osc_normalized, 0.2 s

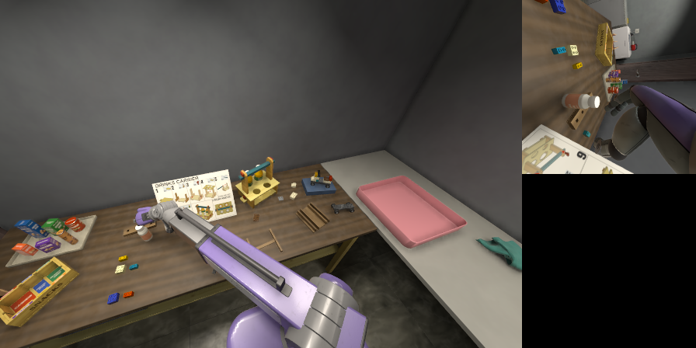R 657 503 169, 65 11 -75, -10 99 5, 52, tips 15 14 122, 24 81 123, 6 81 123, -9 32 78, -18 32 70. Base. Camera 35 147 897, 70 -23 -67, -31 -95 0

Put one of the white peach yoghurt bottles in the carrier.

[-0.044, 0.186, -0.086, -0.037, -0.016, 0.219, -0.12, 0.000, 0.000, 0.000, 0.000, 0.000, 0.000, 0.000, 0.000, 0.000, 0.000, 0.000, 0.000, 0.000, 0.000, 0.000, 0.000, 0.000, 0.000]
